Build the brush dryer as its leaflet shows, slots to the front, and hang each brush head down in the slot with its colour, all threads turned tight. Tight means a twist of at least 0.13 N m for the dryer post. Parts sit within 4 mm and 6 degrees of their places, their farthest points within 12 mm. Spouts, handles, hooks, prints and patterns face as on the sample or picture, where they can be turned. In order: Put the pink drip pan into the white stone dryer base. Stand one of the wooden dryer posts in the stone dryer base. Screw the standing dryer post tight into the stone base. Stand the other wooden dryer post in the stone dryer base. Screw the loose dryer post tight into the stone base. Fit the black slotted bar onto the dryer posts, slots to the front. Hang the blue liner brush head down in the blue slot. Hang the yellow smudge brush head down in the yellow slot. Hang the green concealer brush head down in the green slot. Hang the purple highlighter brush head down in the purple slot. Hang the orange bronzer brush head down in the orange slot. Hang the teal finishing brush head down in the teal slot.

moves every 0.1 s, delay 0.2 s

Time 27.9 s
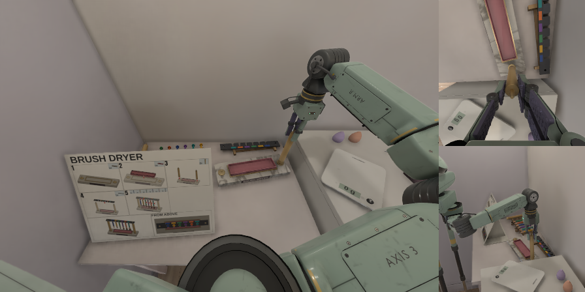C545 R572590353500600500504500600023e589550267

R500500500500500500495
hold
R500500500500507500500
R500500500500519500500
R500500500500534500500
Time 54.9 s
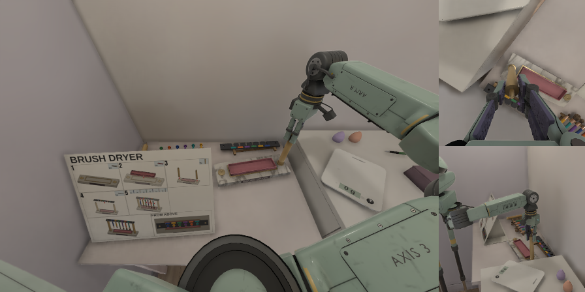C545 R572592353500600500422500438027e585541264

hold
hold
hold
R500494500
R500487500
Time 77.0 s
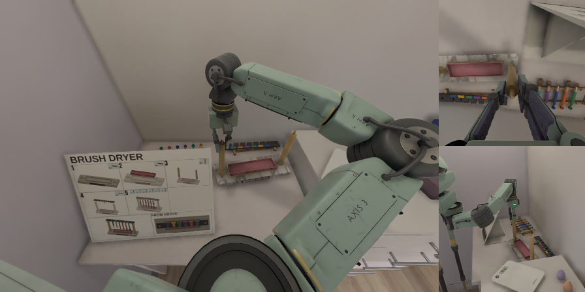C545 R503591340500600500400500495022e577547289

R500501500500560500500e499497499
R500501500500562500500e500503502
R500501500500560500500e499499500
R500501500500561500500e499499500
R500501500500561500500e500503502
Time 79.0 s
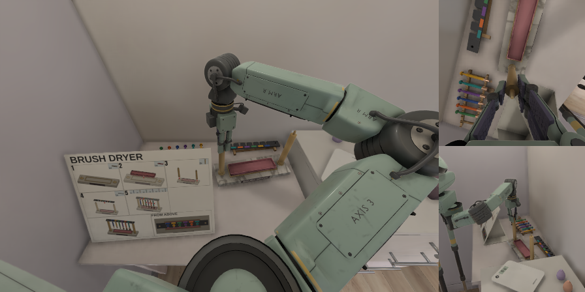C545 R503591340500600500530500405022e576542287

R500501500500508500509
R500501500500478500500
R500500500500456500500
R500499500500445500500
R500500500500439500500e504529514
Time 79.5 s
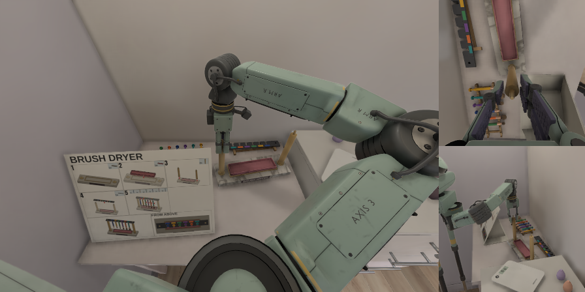C545 R503591339500600500511500401031e576541287

R500501500500439500500e502516508
R500500500500439500500e500507504
R500499500500439500500e500500500
R500500500500439500500e500495497
R500500500500439500500e500498499
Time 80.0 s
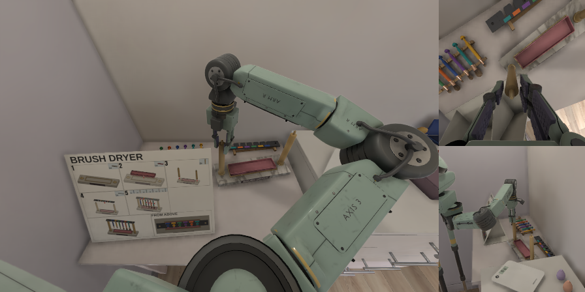C545 R503591340500600500593500464031e577551291

R500500500500439500500e500499499
R500500500500439500500e500500500
R500500500500439500500e501501500
R500500500500440500500e500500500
R500501500500440500500e501502500
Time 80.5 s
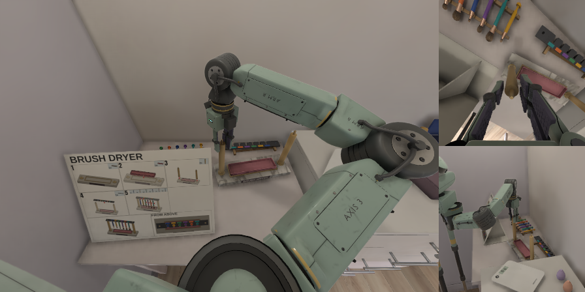C545 R503591339500600500573500569031e577550291

R500500500500438500500e500499499
R500500500500439500500e500502501
R500500500500440500500e500500500
R500500500500438500500e500499500
R500500500500439500500e500500500
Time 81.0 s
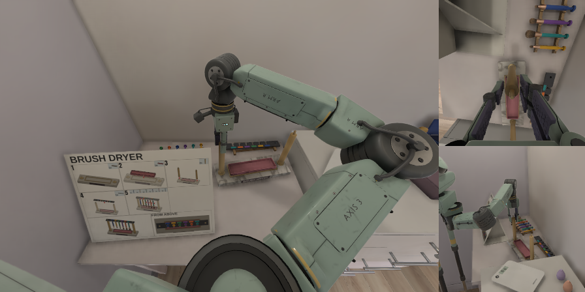C545 R503591339500600500472500596031e577550291

R500500500500439500500e500499499
R500500500500438500500e500502501
R500500500500440500500e500499500
R500500500500442500500e500502501
R500500500500449500500e499497499
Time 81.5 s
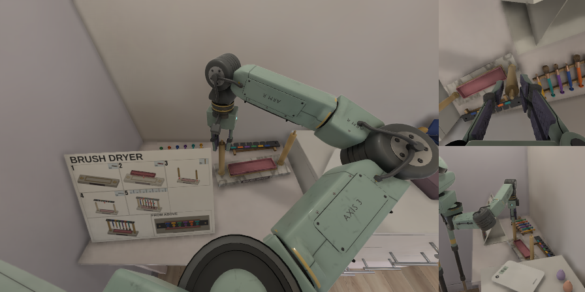C545 R503591339500600500401500517031e577551291

R500500500500459500487e499499500
R500500500500476500500
R500500500500490500500
R500500501500498500500
hold
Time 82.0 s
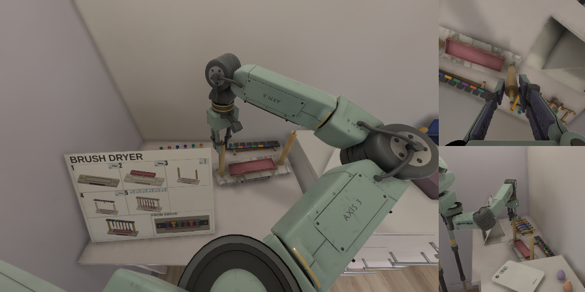C545 R503591339500600500414500448024e577551291

hold
R500500500500500500495
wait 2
R500500500500515500500
R500500500500532500500
R500500500500547500500
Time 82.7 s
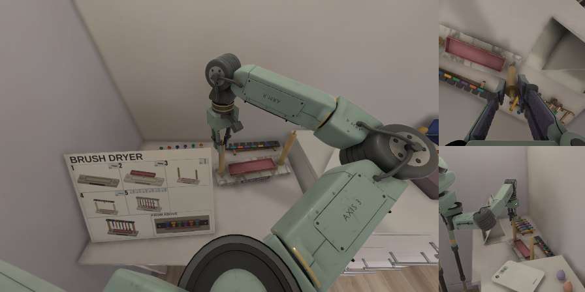C545 R503591339500600500414500449022e577551291

R500500500500556500500
R500500500500560500500e497484493
R500500500500560500500e498491496
R500500501500562500500e498496499
R500500501500561500500e500503502
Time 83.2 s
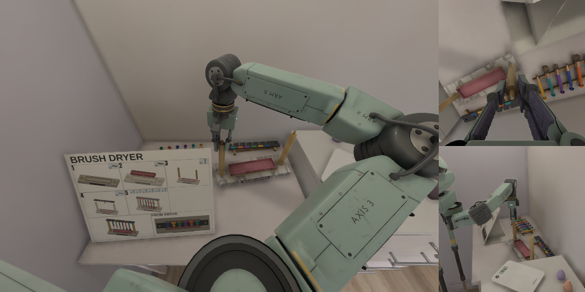C545 R503591339500600500408500539022e576543287

R500500501500561500500e500504503
R500500500500561500500e499499501
R500500500500561500500e500500500
R500500500499562500500e499500501
R500500500499562500500e499500501
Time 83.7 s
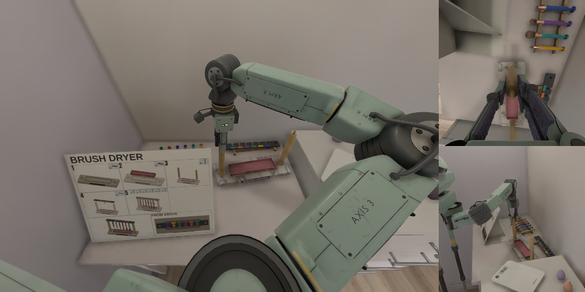C545 R503591339500600500494500600022e576542287

R500500500500561500500e500501501
R500500500500560500500e500500500
R500500500499561500500e500501501
R500500500500562500500e500500500
R500500500500561500500e500499499
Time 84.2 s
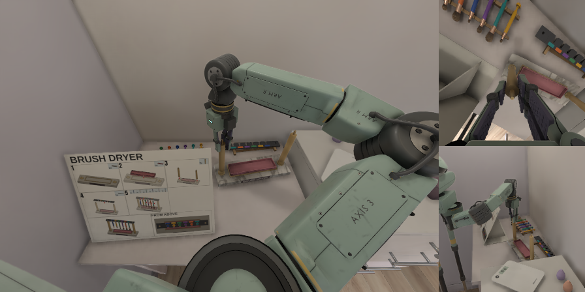C545 R503591340500600500587500550022e576542287

R500500500500561501500e501502500
R500500500500562500500e501499499
R500500500500560500500e500498499
R500500500500562501500e501503500
R500500500500563500500e501500499
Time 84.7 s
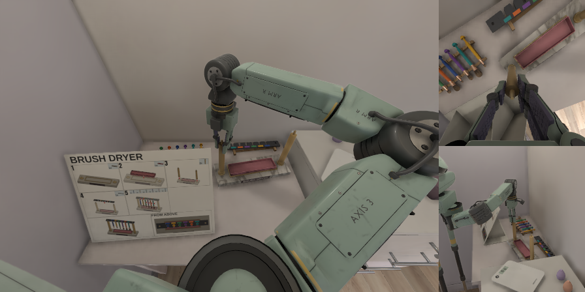C545 R503591340500600500583500445022e576542287

R500500500500559500500e501501500
R500500500500551500500
R500500500500538500510e498490495
R500500500500509500509
R500500500500479500500
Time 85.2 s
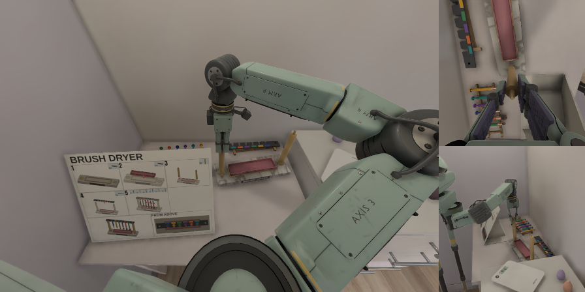C545 R503591340500600500496500400022e575541287

R500500500500456500500
R500500500500444500500e504527513
R499500500500440500500
R500501500500439500500e501512506
R500500500500438500500e501501500
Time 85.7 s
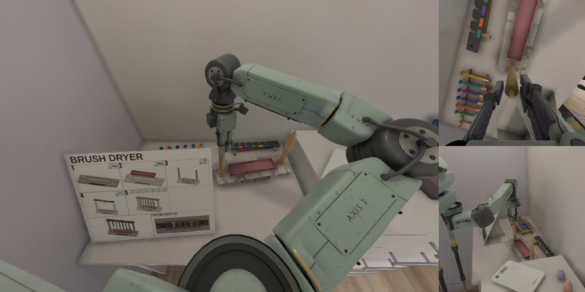C545 R503591340500600500551500414031e577547289

R501500500500439500500e501500499
R500500500500440500500e500499499
R500500500500439500500e500502501
R500500500500440500500e501499499
R500500500500438500500e501501500
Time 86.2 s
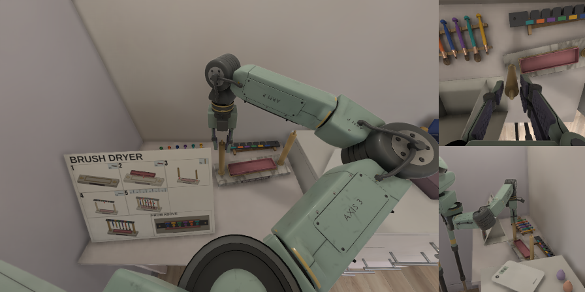C545 R503591339500600500600500507031e577550291

R500500500500438500500e500500500
R500500500500439500500e500499499
R500500500500440500500e500500500
R500500500500439500500e500498499
R500500500500439500500e500502501
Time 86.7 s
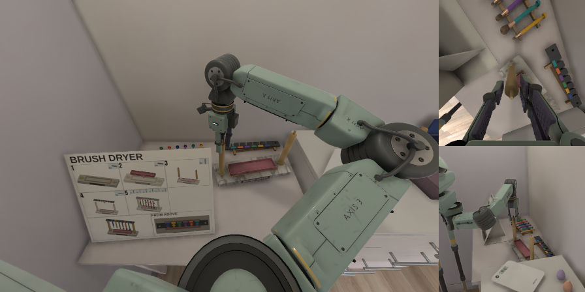C545 R503591340500600500537500593031e577550291

R500500500500438500500e500501500
R500500500500439500500e500500500
R500500500500439500500e500500500
R500500500500439500500e500498499
R500500500500439500500e500502501
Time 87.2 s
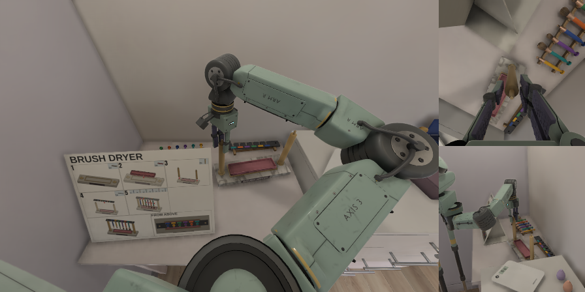C545 R503591340500600500433500574031e577550291

R500500500500439500500e500499500
R500500500500442500500e500502501
R500500500500450500500e499497499
R500500500500460500487
R500500500500476500500e500501501
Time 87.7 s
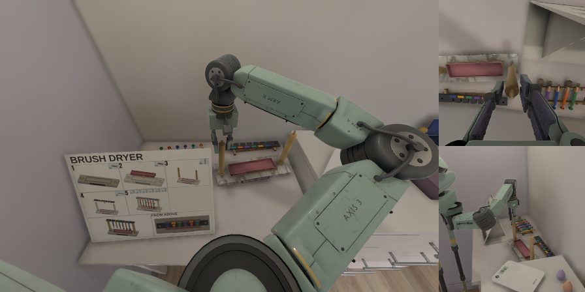C545 R503591339500600500403500476031e577551291

R500500500500490500500
hold
hold
R500500500500500500500
R500500500500500500495
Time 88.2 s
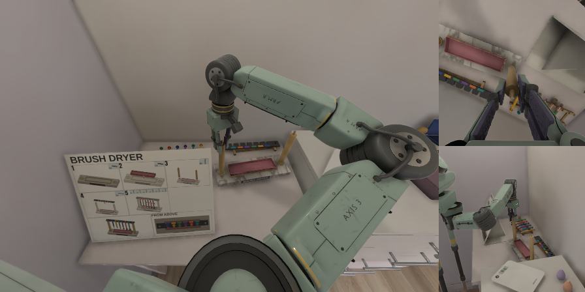C545 R503592340500600500415500448023e577551291

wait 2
R500500500500515500500
R500500500500532500500
R500500500500547500500
R500500500500556500500
R500500500500560500500e497485493
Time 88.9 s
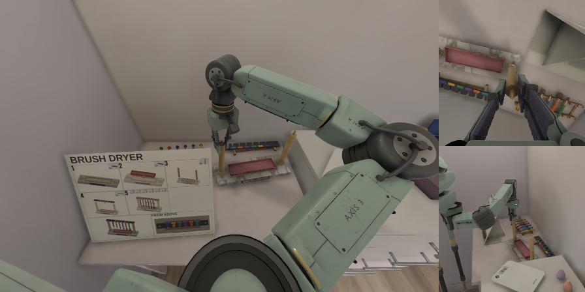C545 R503592340500600500405500468022e577549290

R500500500500561500500e499497499
R500500500500560500500e499498499
R500500500500560500500e499499500
R500500500500561500500e500501501
R500500500499561500500e500500501
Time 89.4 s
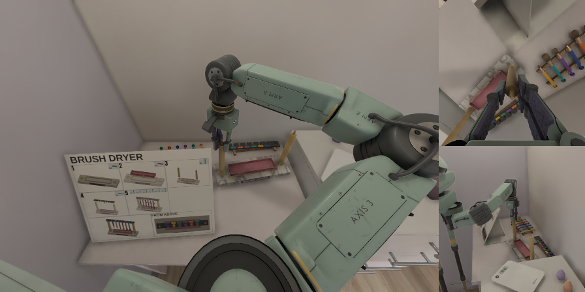C545 R503592339500600500425500567022e576542287

R500500500500562500500e500501501
R500500500500562500500e499496498
R500500501499562500500e499498500
R500500500500562500500e500502501
R500500500500560500500e500502501
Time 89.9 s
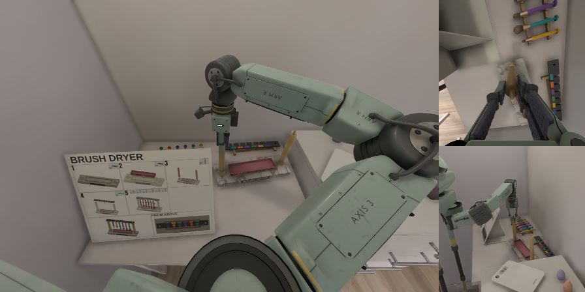C545 R503592339500600500526500596022e576542287

R500500501500561500500e500501501
R500500500500562500500e500501501
R500500500500562500500e500499500
R500500500500562500500e501502501
R500500500500561500500e501500499
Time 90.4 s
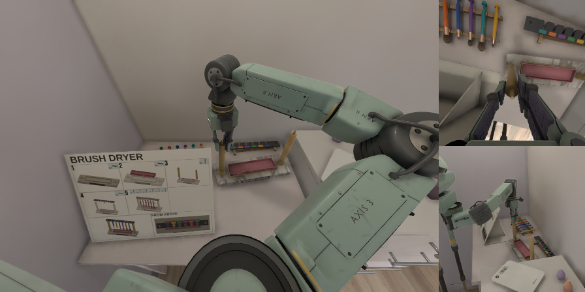C545 R503592339500600500598500519022e576542287

R500500500500561500500e501499498
R500500500500562500500e500499499
R500500500500561500500e500499499
R500500500500559500500e501502500
R500500500500551500500
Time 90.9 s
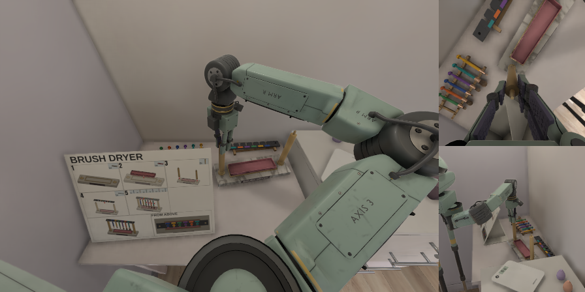C545 R503592339500600500559500419022e576542287

R500500500500537500510e499491495
R500500500500509500509
R500500500500479500500
R500500500500457500500
R500500500500445500500
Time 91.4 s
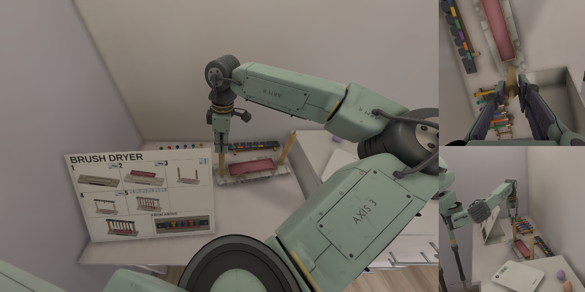C545 R503592340500600500492500400028e576540286

R500500500500439500500
R500501500500440500500e502513506
R500500500500439500500e500504502
R500500500500438500500e500500500
R500500500500438500500e500499499
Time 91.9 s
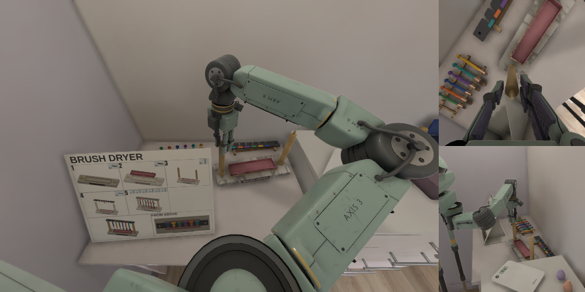C545 R503592339500600500576500435031e577550291

R500500500500439500500e501503501
R500500500500439500500e501500499
R500500500500439500500e500500500
R500500500500440500500e500500500
R500500500500438500500e500498499
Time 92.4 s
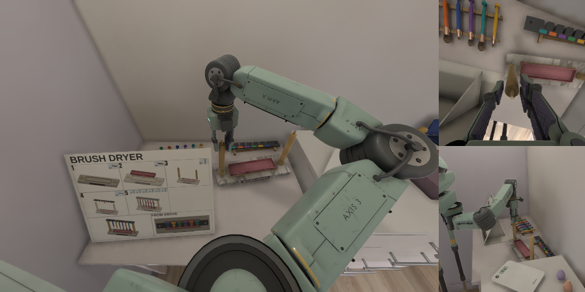C545 R503592339500600500591500541031e577550291

R500500500500438500500e501501500
R500500500500439500500e501499499
R500500500500439500500e500502501
R500500500500440500500e500499499
R500500500500439500500e500499499
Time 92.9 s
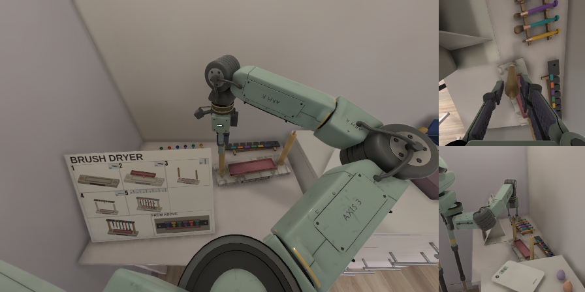C545 R503592340500600500504500600031e577550291

R501500500500440500500e500501500
R500500500500439500500e500500500
R500500500500439500500e499502502
R500500500500438500500e499498500
R500500500500440500500
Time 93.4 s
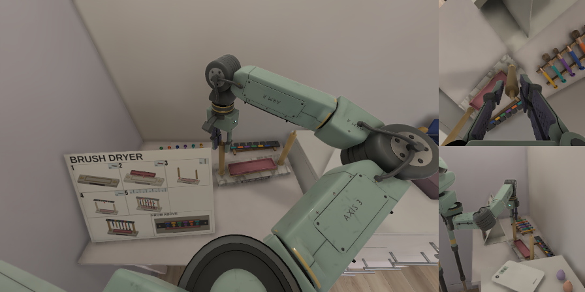C545 R503592339500600500413500549031e577550291

R500500500500449500500e500502501
R500500500500461500487e500496498
R500499500500477500500
R500500500500489500500
hold
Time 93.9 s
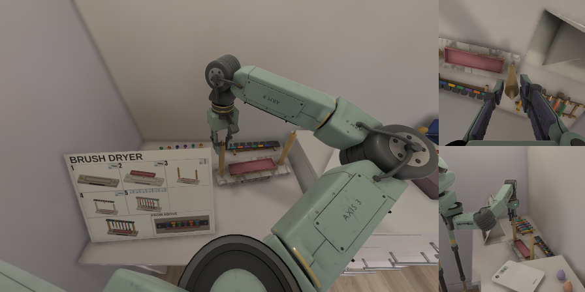C545 R503592339500600500410500456031e577551291

hold
hold
R500501500500501500495
hold
R500501500500500500500
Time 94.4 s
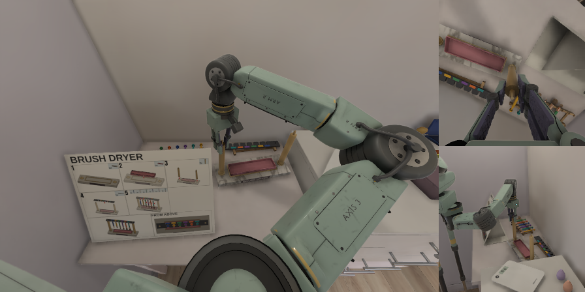C545 R503592340500600500415500447022e577552292

hold
R500501500500502500500
R500501500500513500500
R500501500500527500500
R500501500500543500500e498478489
R500501501500554500500
